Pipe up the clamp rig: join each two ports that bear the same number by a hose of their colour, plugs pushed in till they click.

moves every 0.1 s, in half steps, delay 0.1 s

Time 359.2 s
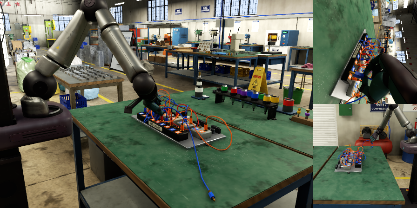C516 R505586514563570532455500589000t516537606i519553608m507545562r489543555l478542550e441480506

R538516613526492453500
R541518614526492453500
R548526613526494456500
R554538611524494460500
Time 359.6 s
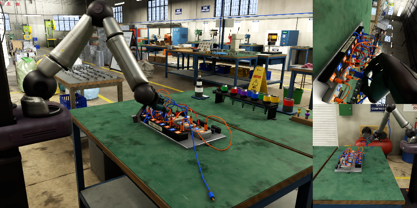C516 R512588532576548543451500587000t516537606i519553608m507545562r489543555l478542550e448487510

R559550591517496470500
R557558570
R545550543
R533538525
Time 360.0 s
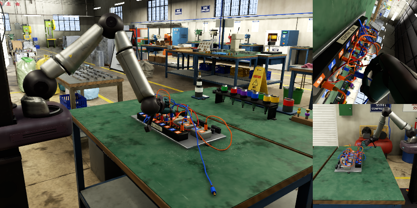C516 R521595546581532548449500586000t516537606i519553608m507545562r489543555l478542550e456499514

R523526512
R515518509t505522486i505480485
R509512505t504518489i504484489m500501499r500501499l500501499
Rt504514492i503487492
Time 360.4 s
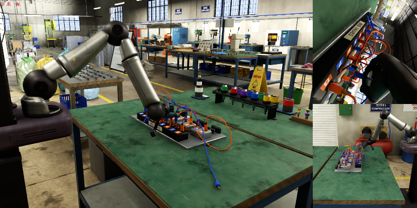C516 R525599549582532549449500586000t516537606i519553608m507545562r489543555l478542550e459503515

Rt503513493i502488493
Rl501500501
hold
Ri502488492m500499501r500500501l501499501
